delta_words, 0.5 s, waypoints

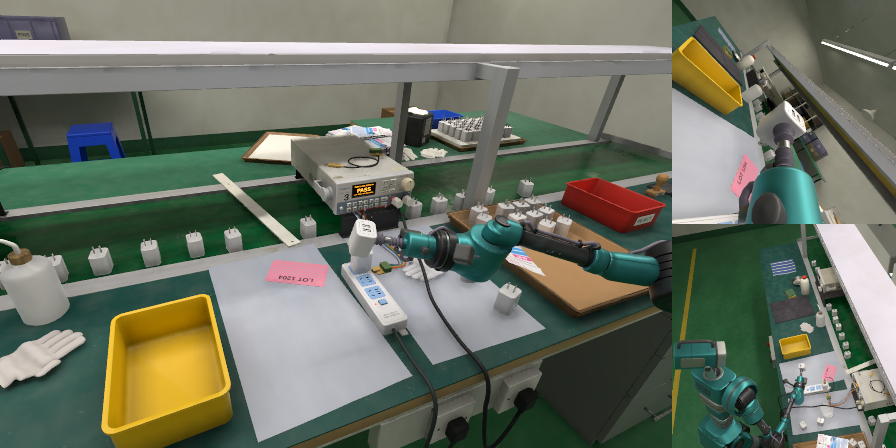R 69 304 482, -98 -19 -6, 17 -94 29, 0. Camera 496, 2 50 86, 100 -3 0

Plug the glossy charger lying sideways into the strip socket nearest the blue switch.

R right 26 down 55 away 31 tipnear 14 cw 33 tipright 10
